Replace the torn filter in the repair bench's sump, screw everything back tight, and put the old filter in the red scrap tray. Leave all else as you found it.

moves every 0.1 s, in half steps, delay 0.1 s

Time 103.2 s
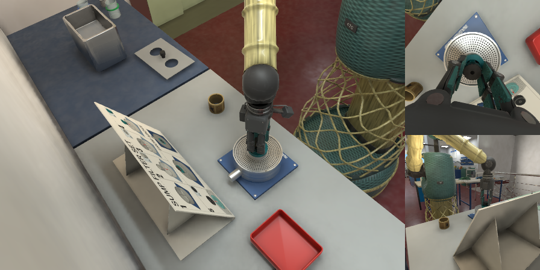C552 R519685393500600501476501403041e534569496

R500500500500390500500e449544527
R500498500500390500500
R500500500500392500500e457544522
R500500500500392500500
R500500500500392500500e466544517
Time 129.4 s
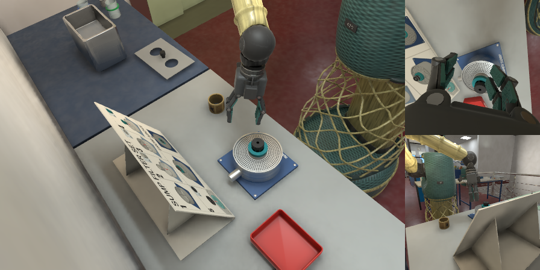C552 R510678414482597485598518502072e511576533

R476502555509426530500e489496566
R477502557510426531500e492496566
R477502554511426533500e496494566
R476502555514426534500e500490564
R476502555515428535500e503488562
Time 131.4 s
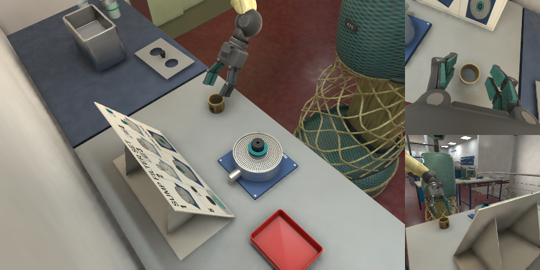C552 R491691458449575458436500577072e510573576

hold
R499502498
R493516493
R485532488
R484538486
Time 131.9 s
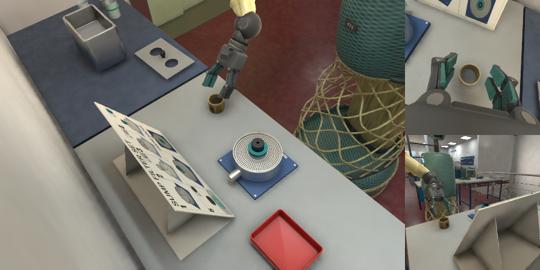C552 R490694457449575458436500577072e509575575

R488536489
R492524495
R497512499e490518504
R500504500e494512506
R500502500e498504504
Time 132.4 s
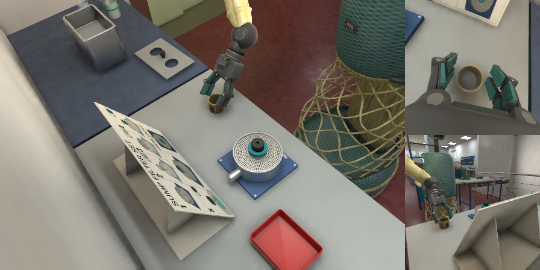C552 R488701455449575458436500577072e505581572

Re500502500
R502500499
hold
hold
R500498500500500500460
R500498500500500500460
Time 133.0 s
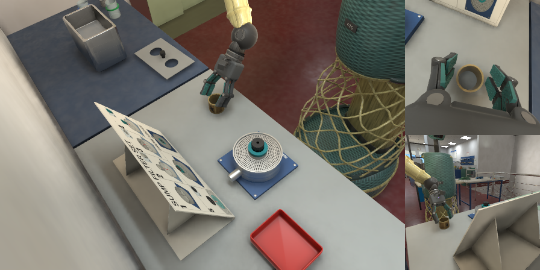C552 R488701455449575458436500577071e505582572

R500500500500500500460
R502500499500500500490
R502498499500500500490
R502480499500500500490
R501456497
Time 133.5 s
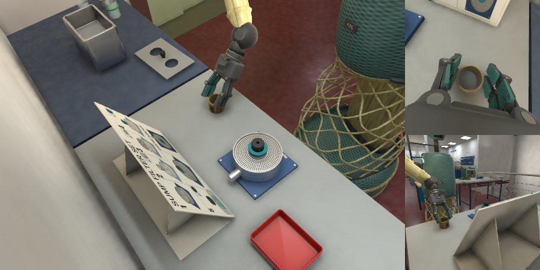C552 R488700455449575458436500577057e505581572

R505430492500498500500
R508416483e540434503
R511412469502496499500e544432491
R516416454502494499500e543434475
R523428439502494499500e539444457
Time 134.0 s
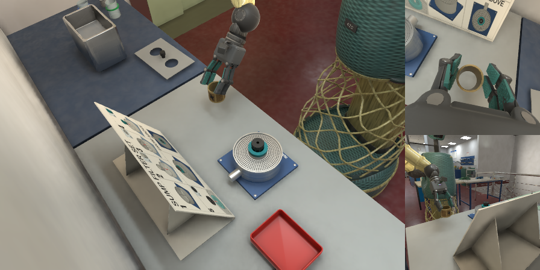C552 R489680450451575456434500575057e514567572

R529442425500492500500e532456445
R533460413500490500500e523472431
R534474408500488500500e516484427
R537486404502488499500e510494421
R537492404500488500500e507502420
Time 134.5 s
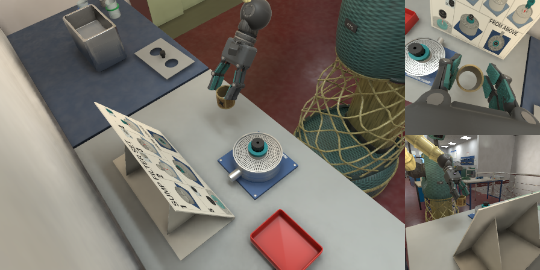C552 R498668428455576453428500569057e522556556

R538494403499488498500e508506422
R538496403499488498500e508508422
R538496403500486500500e509510424
R537496404498486501500e510514425
R537494401498488501500e513518426
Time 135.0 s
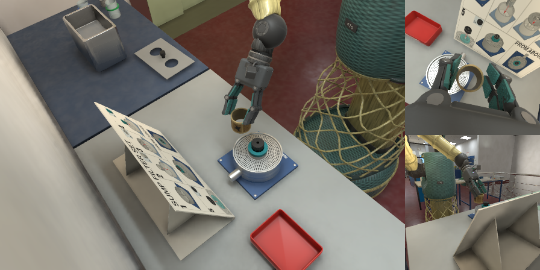C552 R509667399462577449420500559057e525558530

R537494404498488501500e511520427
R537496404498488501500e510522430
R537494404497488499500e512526429
R537494401497488499500e513530430
R537496404498488501500e512534432
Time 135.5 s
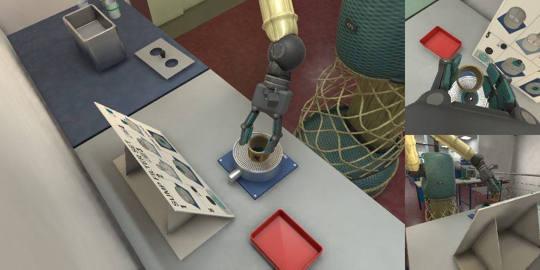C552 R518665374467577445414500551057e528563513

R537496404498488501500e513536430
R537498404498488501500e513540430
R535504405497488502500e514544432
R534516408497488502500e516550431
R531534414497490502500e516556431
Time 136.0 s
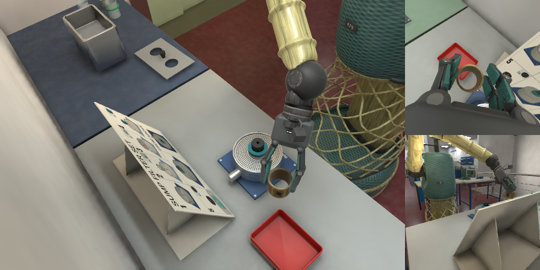C552 R528666348473576441409500541057e532574494

R528550424496492500500
R519568443496494500500
R511574465498496501500
R507564484e505538471
R502544496498498501500e499524487
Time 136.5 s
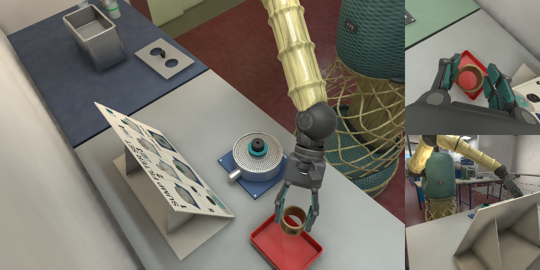C552 R534682332477575438406500535057e536588477

R498526501e497514495
R498512501500500500500
R498506501
hold
hold
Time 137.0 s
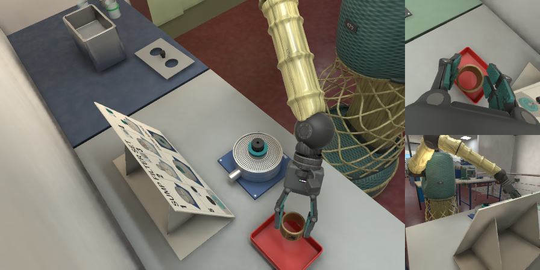C552 R534687331477575438406500535057e536592475

hold
hold
R492510484
R483522468e488554484
R483540468e479574485
R487552480e486564485
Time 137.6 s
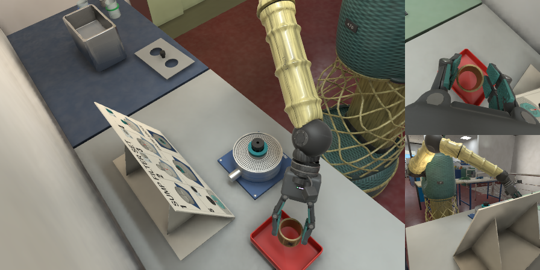C552 R532691327477575438406500535057e535598473

R495542492e491544489
R501526497e491530496
R501516502e489522502
R501512502e488524503
R500504500e491518501
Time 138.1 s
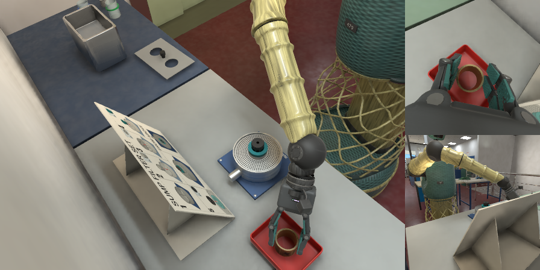C552 R531700326477575438406500535057e532610472

R500502500e497506502
hold
hold
R500504500500500500540
R500504500500500500540
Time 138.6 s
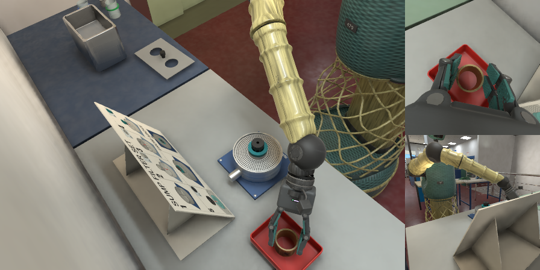C552 R531700325477575438406500535057e531612472

R500504500500500500540
R500500500500500500540
R502498499500500500520
hold
R500490500
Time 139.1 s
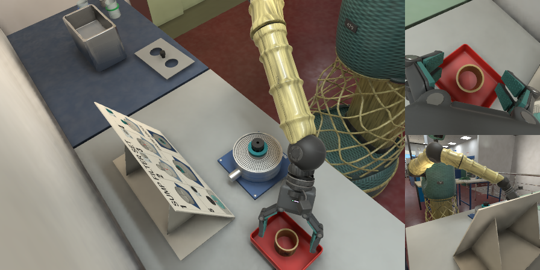C552 R531700325477575438406500535112e531612472

R501472502
R500448504e497474511
R501430506e496464517
R505420516498500501500e494452525
R512422530497500502500e493440535
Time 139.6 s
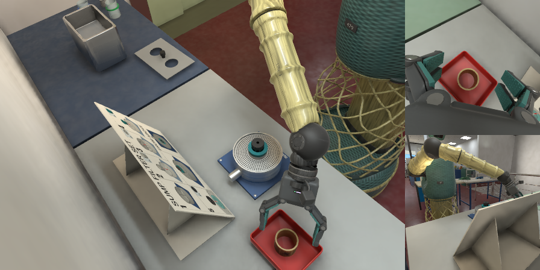C552 R531688326477575438406500535112e530606474

R516428542497500502500e491434543
R516438549497500502500e491436546
R518456543496500500500e492448540
R513472532e495466529
R507484519500500500500e496482517
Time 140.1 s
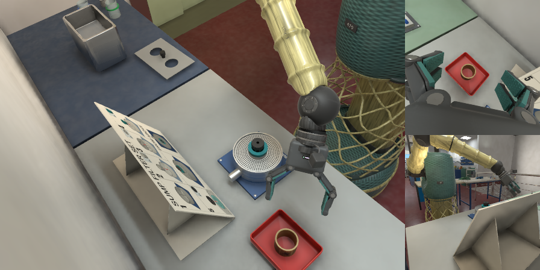C552 R535672337476572435406500535112e528590485

R504492510
R502496503500500500500
hold
hold
hold
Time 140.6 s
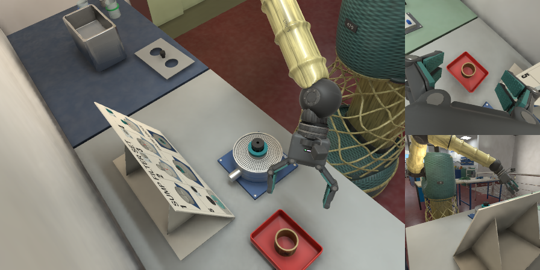C552 R536670339475572435406500535112e528587487

hold
hold
hold
hold
hold
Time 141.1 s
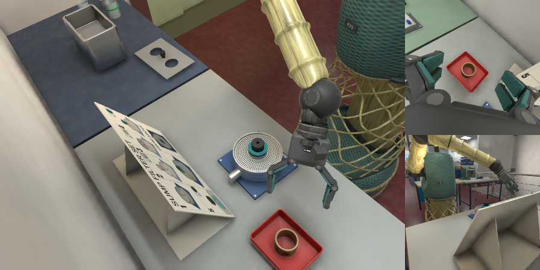C552 R536670339475572435406500535112e528587487

done
